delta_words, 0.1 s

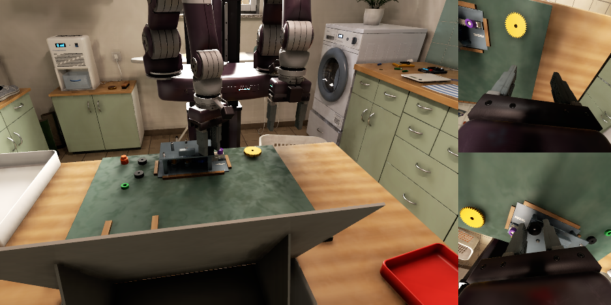R -52 357 655, -1 100 0, -71 0 -71, 34. L 154 297 681, -2 100 0, 99 2 16, 70. Base. Camera 444, 0 49 87, 100 -1 0

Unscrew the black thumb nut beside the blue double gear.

R down 2 tipaway 0 L right 0 B500500500
